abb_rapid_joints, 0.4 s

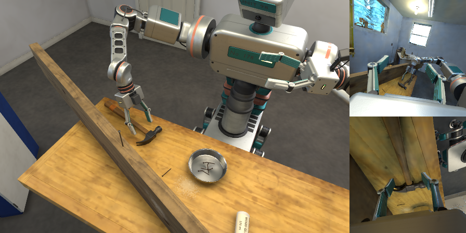R joints -48 121 50 102 -82 75 114, 563 -338 41, 9 32 -94, -97 25 0, 87. L joints 84 57 -42 127 -85 35 -3, 490 84 432, 34 -94 6, -94 -34 3, 116. Torso joints 231. Camera 1112 94 825, -62 -30 -73, -45 89 1
T_ROB_R: MoveAbsJ [-48.4,120.7,50.1,102.3,-81.9,75.2,114.3], vmax, fine, tool0;
T_ROB_R: g_MoveTo 86.6;
T_ROB_L: MoveAbsJ [83.6,56.8,-41.8,126.6,-85.5,35.1,-3.3], vmax, fine, tool0;
T_ROB_L: g_MoveTo 115.7;
Set_torso [231.1];

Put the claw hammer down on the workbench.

T_ROB_R: MoveAbsJ [-39.0,118.8,51.0,98.1,-82.3,90.0,106.0], vmax, fine, tool0;
T_ROB_L: MoveAbsJ [83.1,56.9,-41.9,126.6,-85.3,34.9,-3.6], vmax, fine, tool0;
Set_torso [233.1];
